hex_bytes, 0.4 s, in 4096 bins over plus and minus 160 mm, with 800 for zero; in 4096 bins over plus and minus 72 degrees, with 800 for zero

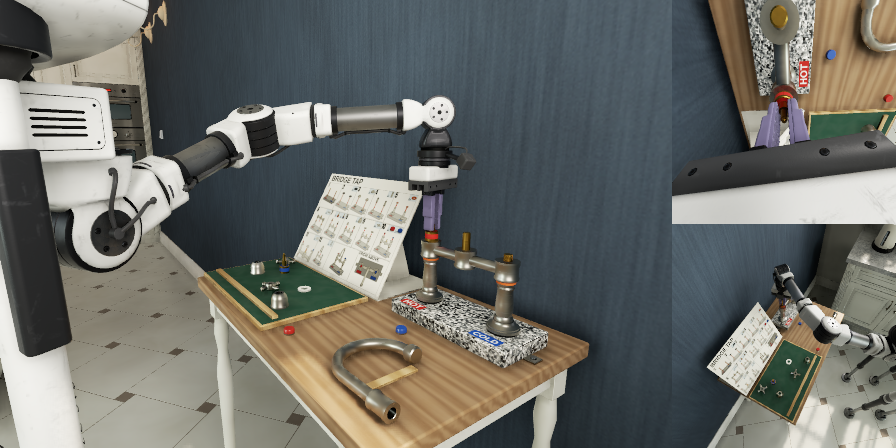R 199 174 826, 0 100 -1, -72 -1 -69, 12. Base. Camera 372, 0 20 98, 100 1 0

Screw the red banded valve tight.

8027F98F88027FE93FFFF800800800
